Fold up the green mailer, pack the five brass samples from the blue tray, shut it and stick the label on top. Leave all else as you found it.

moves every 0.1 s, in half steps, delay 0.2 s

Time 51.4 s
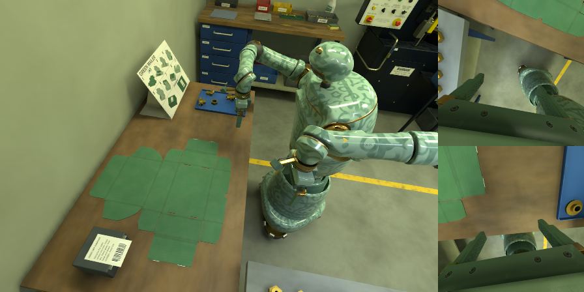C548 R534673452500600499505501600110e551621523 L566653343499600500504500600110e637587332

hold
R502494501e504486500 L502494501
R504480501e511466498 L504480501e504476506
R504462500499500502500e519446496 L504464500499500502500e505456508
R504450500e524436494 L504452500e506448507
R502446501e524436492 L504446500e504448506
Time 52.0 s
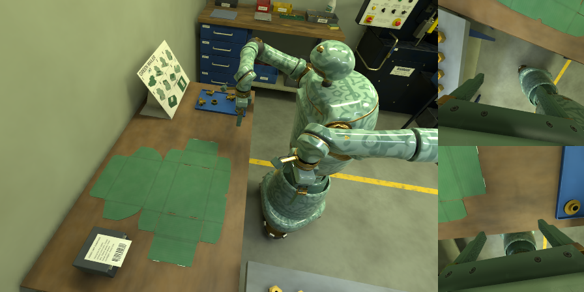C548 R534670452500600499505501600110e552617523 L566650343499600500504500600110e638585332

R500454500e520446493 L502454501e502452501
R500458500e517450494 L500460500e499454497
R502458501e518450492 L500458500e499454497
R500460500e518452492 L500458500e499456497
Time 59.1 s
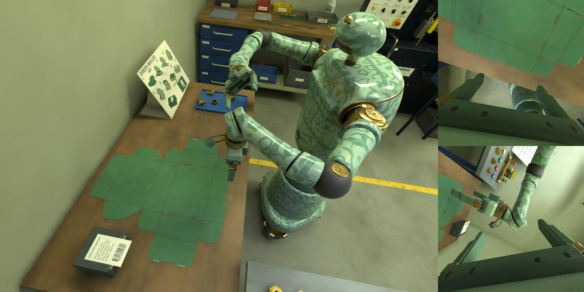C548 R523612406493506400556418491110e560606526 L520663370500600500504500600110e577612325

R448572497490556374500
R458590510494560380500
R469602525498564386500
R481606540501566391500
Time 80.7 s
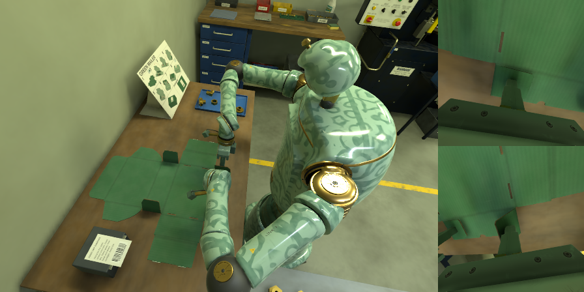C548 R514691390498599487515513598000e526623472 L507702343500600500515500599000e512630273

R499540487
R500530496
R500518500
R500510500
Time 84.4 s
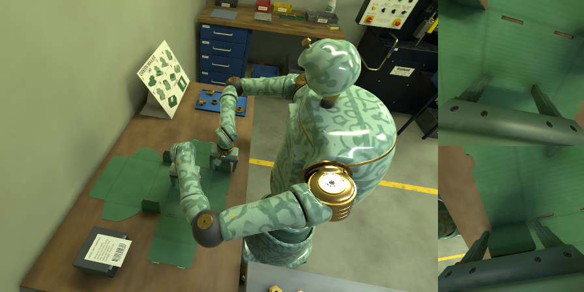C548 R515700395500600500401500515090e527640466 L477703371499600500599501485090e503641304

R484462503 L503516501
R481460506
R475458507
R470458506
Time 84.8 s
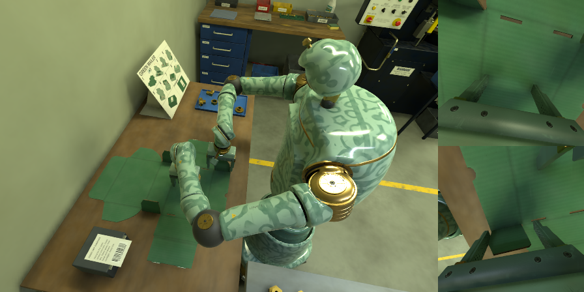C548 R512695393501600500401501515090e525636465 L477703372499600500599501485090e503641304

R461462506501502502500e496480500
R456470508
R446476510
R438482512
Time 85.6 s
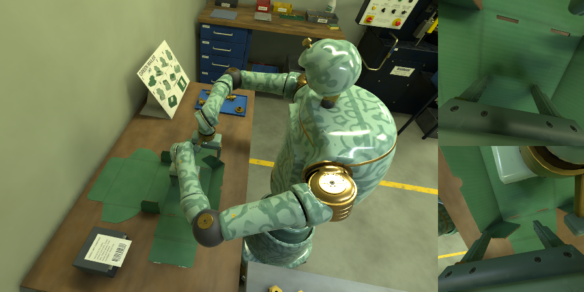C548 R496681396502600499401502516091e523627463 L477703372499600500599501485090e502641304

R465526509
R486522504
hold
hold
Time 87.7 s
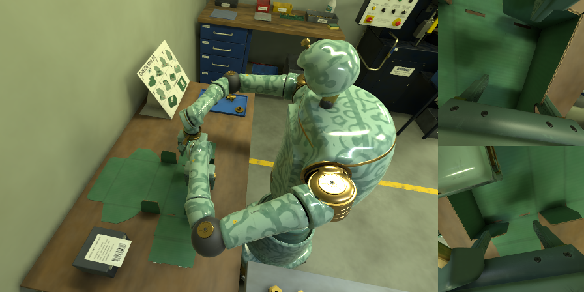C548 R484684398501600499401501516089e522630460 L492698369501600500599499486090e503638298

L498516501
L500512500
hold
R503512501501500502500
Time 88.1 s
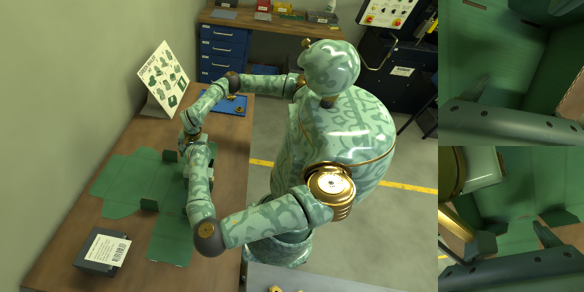C548 R484684398501600500401501516089e522630460 L491703370500600500599500487090e504641299

hold
hold
R490484502
R473460507502500504500
R445460513
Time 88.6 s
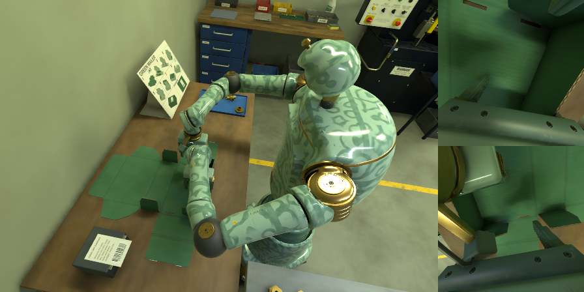C548 R484684398501600500401501516089e522630460 L491703370499600500599501487090e504642299

R423478518500502504500
R409492522
R411504521
R427530517
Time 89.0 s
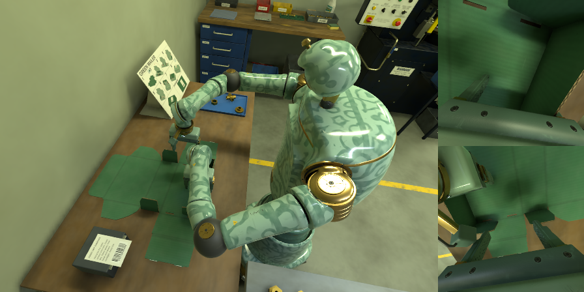C548 R473677401499600500401499516090e520626456 L491703370499600500599501487090e504642298

R446558510502500504500
R470578506
R490586502
R498574501500500504500
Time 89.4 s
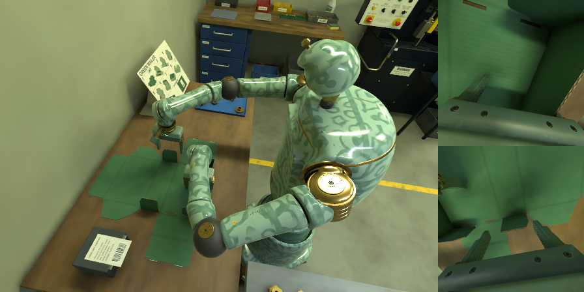C548 R457683404499600500401499517090e518629444 L491703370499600500599501487090e504642299

R500554500
R500530500
R500510500501500502500
hold
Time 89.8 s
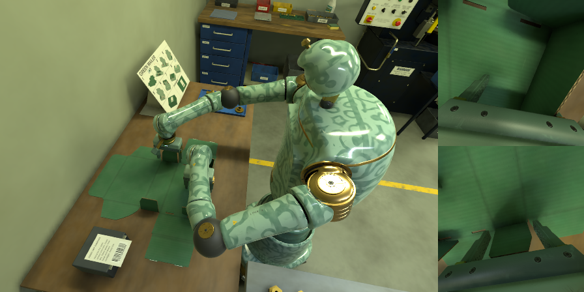C548 R456699405497600500401497517090e520637441 L491703370499600500599501487090e504642299

hold
R513502494498500496500 L499510498
R526500489499500494500 L499514498
R520486491499500494500 L499516498
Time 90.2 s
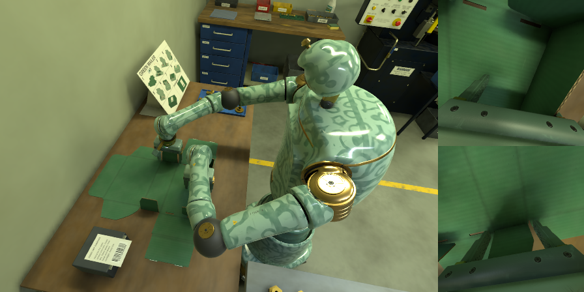C548 R456700405497600501401497517090e520637441 L491703370499600500599501487090e504642299

R512474493498500496500
R515466494
R519462494
R525462491
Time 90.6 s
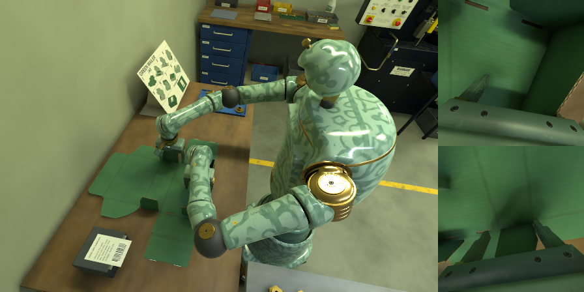C548 R459697403499600500401499517091e520637444 L491703370498600501599502487089e504642298

R529464492
R537468490
R544474490
R552480488
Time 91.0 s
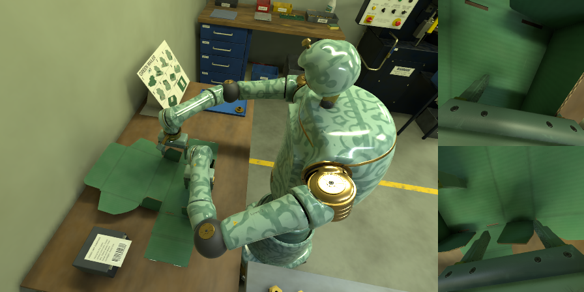C548 R463688402498600500401498517091e520633449 L491703370498600501599503487089e504642298

R558486488499500494489
R558496488
R556508489499500494485
R549516492
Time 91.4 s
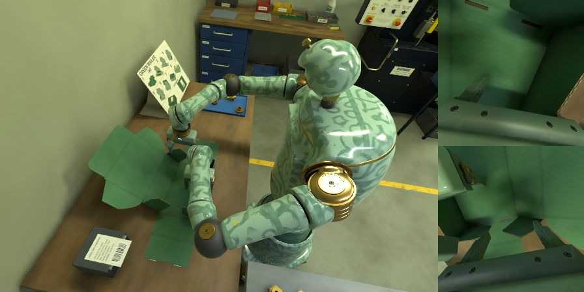C548 R473681400497600500401497517081e521630456 L491703370497600501599503487090e504642298

R541520493
R527522497
R513522501
R507520501498500496500
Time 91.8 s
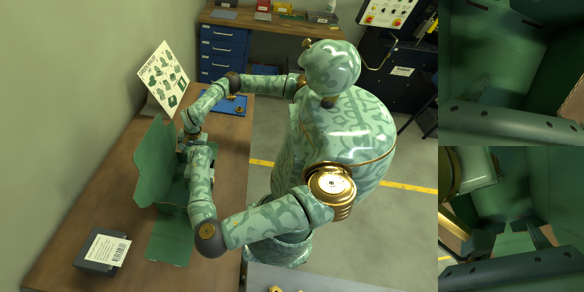C548 R484683398499600500401499517066e522630460 L491703370497600501599503487090e504642298

R506520499 L499514498
hold
hold
L504472498
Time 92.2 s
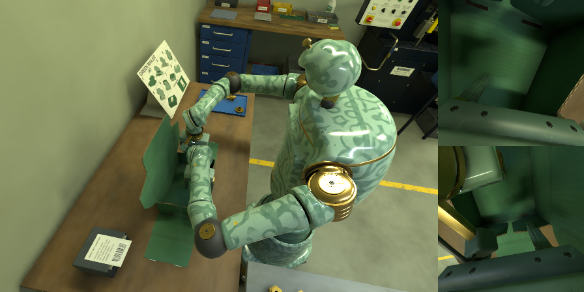C548 R485684399499600500401499517065e522631461 L491703370497600501599503487090e504642298

L510426498
L507390491
L500384476499496498460
L489410439501468497460e510434439
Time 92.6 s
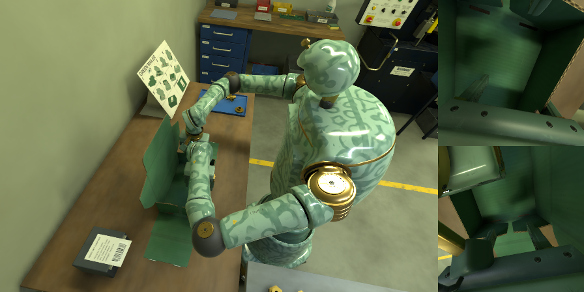C548 R485684399500600500401500517065e522631461 L492696369499600500599501487090e502637298

L481442401502438499460e532456408
L476466380503424501460
L474478376503422501460
L468488376503422501486
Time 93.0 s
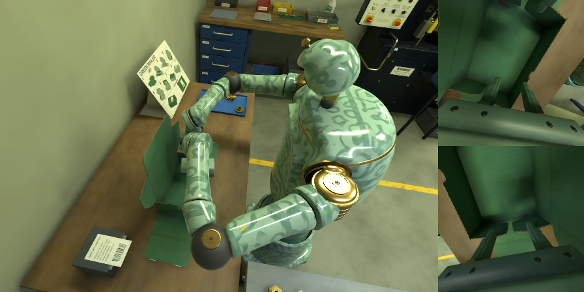C548 R485684399500600500401500517065e522631461 L490677357498600501599501511044e505623285

L465494378503422501500
L458500379503422503500
L453506381503422503500
L446514386503422501500
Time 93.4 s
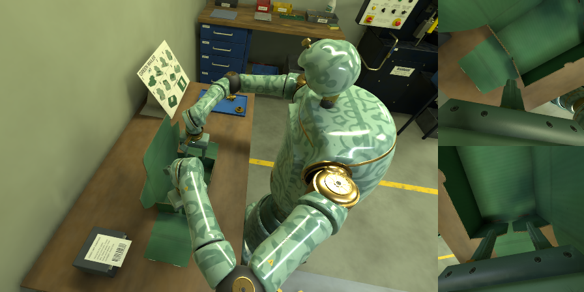C548 R485684399500600500401500517065e522631461 L483674330496600503577501564000e519619264

L440524393501428502500
L430546415501452502500
L424568441501478502500
L437584466499492503500
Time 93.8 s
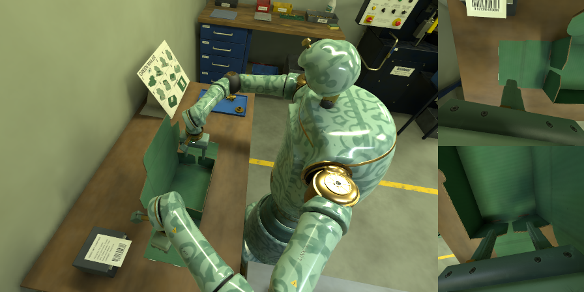C548 R485684399500600500401500517065e522631461 L472677305493600502529500596000e529620255

L461588484
L481576495
L494558501
L499538503
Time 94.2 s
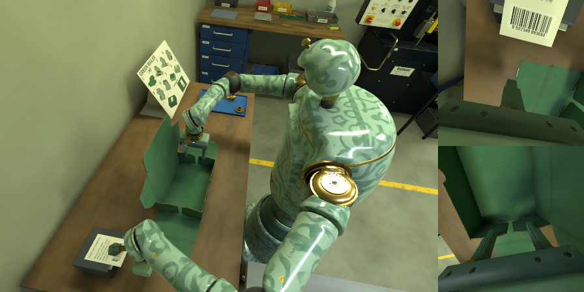C548 R485684399500600500401500517065e522630461 L459694295492600502518500598000e525626259

L500522504
L499512503
L499510503
hold
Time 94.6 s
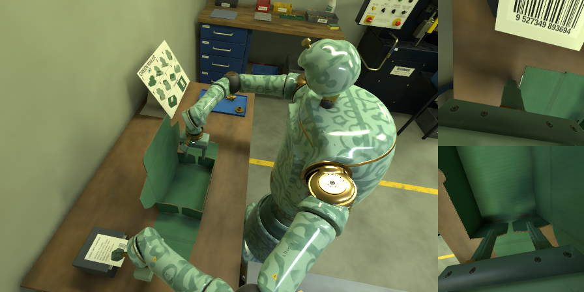C548 R485684399500600500401500517065e522630461 L458703295492600502518500598000e524630260

hold
L503506512
L504502520502502499500
L505496522506502498500
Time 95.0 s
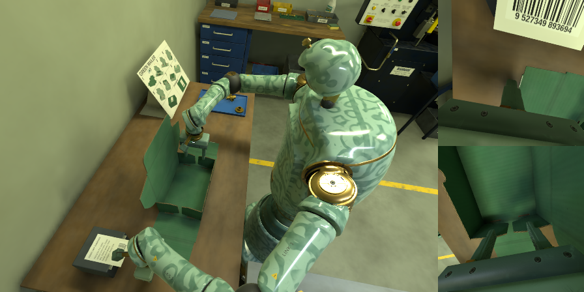C548 R485684399500600500401500517065e522631461 L458703295491600501518500598000e524630260

L504492514510502498500
L501488508516502497500
L502484510523502497500
L500480511526502495500
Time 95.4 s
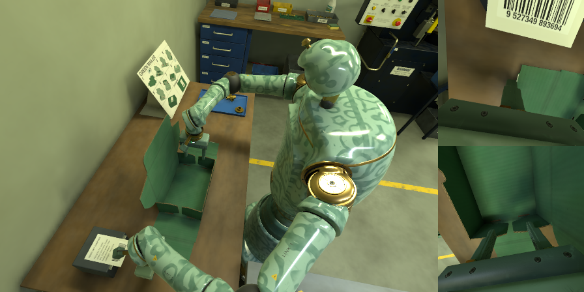C548 R485684399500600501401500516065e522630461 L459702297492600506519496598000e524630260

L501478513530504494500
L503476518534504494500
L504472524536504493500
L505468531533504495500
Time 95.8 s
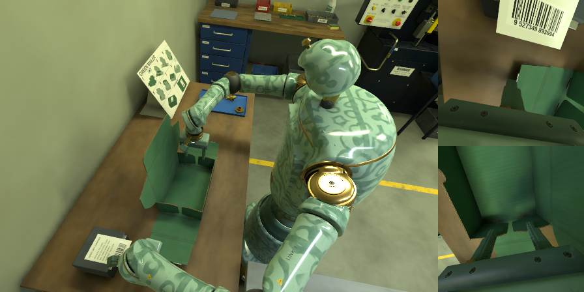C548 R485684399500600501401500517065e522630461 L459698298496597525520476595000e526630258

L505466537526504495500
L508468544515502495500
L508472549
L509480551
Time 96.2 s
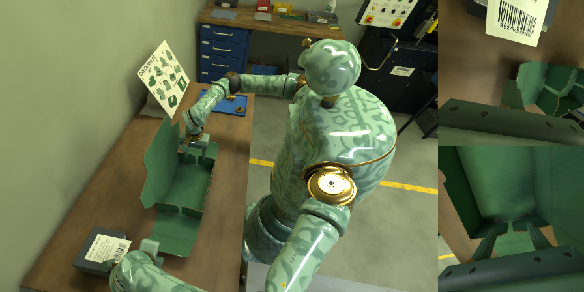C548 R485684398500600501401500517065e522630461 L460691303500589545521456588000e528630257

L510494548
L508520538e493500505
L506546528e491514510
L505572522e490526513
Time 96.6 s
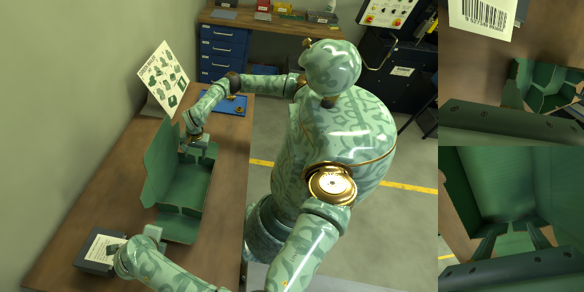C548 R485684398500600500401500517065e522631461 L461686311500589546520455587000e527629257

L500566520
L502528514
L502492514501502502510
L504472518500502504506
